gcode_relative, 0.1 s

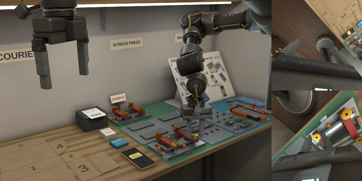R 368 -168 909, 0 -1 -100, 85 52 0, 35. L 516 367 1258, 0 0 -100, 0 -100 0, 110. Base. Camera 133 802 1391, 43 -85 -29, -90 -44 -3

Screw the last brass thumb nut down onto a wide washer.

T1 G91 G1 X-0.4 Y-0.2 Z-0.3 A0.3 B0.0 C12.0 S35.1
